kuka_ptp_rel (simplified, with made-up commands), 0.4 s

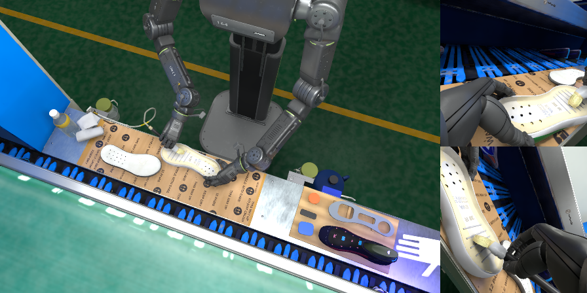R joints -5 28 -44 103 -41 -58 54, 414 -182 65, 31 -36 -88, 95 16 27, 10, tips 13 29 105, 18 52 105, 3 50 105, -10 47 102, -23 47 92. L joints 8 11 -29 67 80 -31 -18, 449 3 26, -14 -75 -65, -98 19 -1, 70, tips 13 2 104, 18 -79 106, 3 -81 105, -10 -81 102, -23 -79 90. Torso joints 853. Base. Camera 781 188 1252, -33 -14 -93, -34 94 -2

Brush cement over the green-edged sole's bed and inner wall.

R: PTP_REL {A1 0.73, A2 -3.02, A3 -1.80, A4 -1.56, A5 -2.35, A6 -0.43, A7 2.52}
R: GRIP(0.0)
L: PTP_REL {A1 -0.03, A2 -0.02, A3 0.02, A4 -0.04, A5 0.07, A6 0.02, A7 -0.12}
L: GRIP(55.3)
